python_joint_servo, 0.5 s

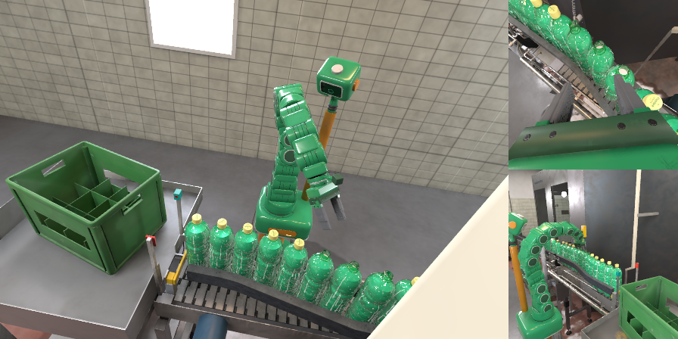R joints -8 -4 8 26 14 17 134, 530 141 373, 49 49 -71, 72 -69 2, 65. Camera 1137 -85 975, -80 -6 -60, -15 98 10
arm.servo_j([-0.134, -0.067, 0.136, 0.459, 0.247, 0.299, 2.337])
arm.gripper.move(0.065)

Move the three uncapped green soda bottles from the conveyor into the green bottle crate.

arm.servo_j([-0.080, -0.081, 0.117, 0.501, 0.319, 0.182, 2.439])
arm.gripper.move(0.061)
